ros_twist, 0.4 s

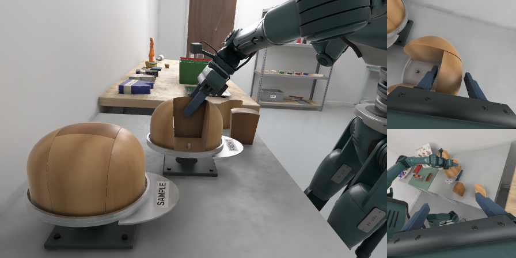R 299 -202 373, 30 77 -56, 77 -54 -34, 110. L 534 203 139, 55 17 -82, 30 -96 -1, 63. Base. Camera 366 857 326, 21 -92 -34, -97 -25 7

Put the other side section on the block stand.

right_twist: {linear: {x: 0.000, y: 0.000, z: 0.000}, angular: {x: 0.00, y: 0.00, z: 0.00}}
right_gripper: {position: 0.110}
left_twist: {linear: {x: 0.000, y: 0.000, z: -0.002}, angular: {x: 0.00, y: 0.00, z: 0.00}}
left_gripper: {position: 0.071}
cmd_vel: {linear: {x: 0.000, y: 0.000}, angular: {z: 0.000}}
